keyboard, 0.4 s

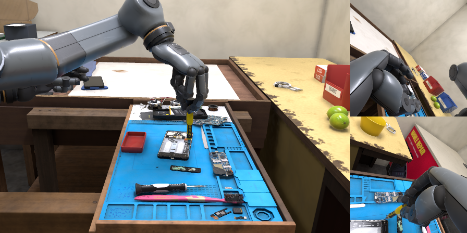R 38 223 657, 7 100 -4, 81 -8 -58, 4, tips 16 35 123, 24 57 124, 6 54 124, -14 43 56. L -221 193 743, 100 2 -6, -6 5 -100, 43, tips 17 -17 124, 26 -76 125, 6 -76 125, -13 -40 67. Camera 353, 1 36 93, 100 -3 0

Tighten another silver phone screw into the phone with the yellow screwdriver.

R> a2 q38 x4 thumb 0 1 0 index 0 -1 0 middle 0 -1 0
